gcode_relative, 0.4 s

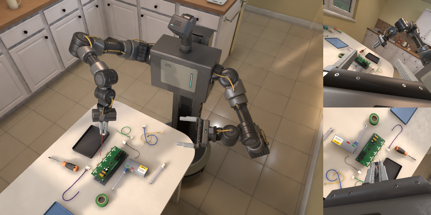R 581 -208 228, 39 3 -92, 64 -72 25, 9. L 490 166 350, 28 -96 -7, -93 -28 21, 110. Base. Camera 1087 362 1232, -59 -29 -76, -44 90 0

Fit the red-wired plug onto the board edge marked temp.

T1 G91 G1 X26.6 Y-32.5 Z-45.7 A-8.3 B7.3 C11.4 S0.0
